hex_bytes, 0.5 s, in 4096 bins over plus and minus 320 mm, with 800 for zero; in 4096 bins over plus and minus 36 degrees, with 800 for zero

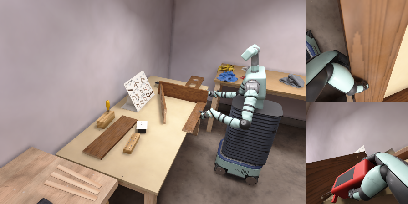R 635 1042 2174, -45 -3 -89, -81 -42 42, 36, tips 3 16 103, 18 64 106, 5 66 106. L 494 1058 1772, -29 2 96, -3 -100 1, 17, tips 13 -21 104, 18 -51 105, 7 -51 105. Base. Camera 1787, 2 47 88, 100 -4 0

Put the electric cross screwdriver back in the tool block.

800800800800800800BCF8008008008008008008008008008008008008008008006A47FE8597FF80177F8017F8787801800800800
